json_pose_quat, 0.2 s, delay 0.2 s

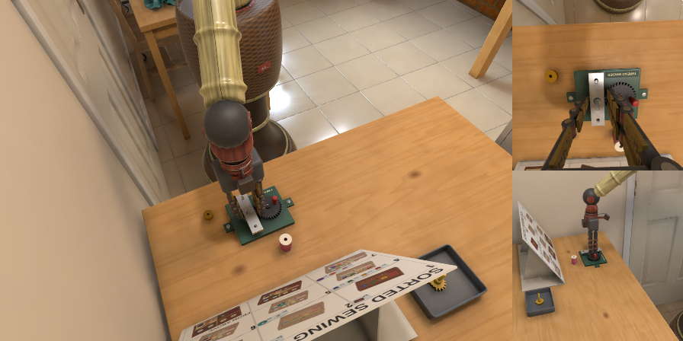R 659 -419 51, 2 1 -100, 27 96 2, 37. Camera 1016 -604 714, -52 32 -79, 62 78 -9
{"arm": {"position": [0.659, -0.419, 0.051], "rotation": [0.007, 0.135, 0.991, 0.008], "gripper": 0.037}}

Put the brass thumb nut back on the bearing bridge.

{"arm": {"position": [0.643, -0.437, 0.101], "rotation": [0.006, 0.000, 1.000, 0.009]}}
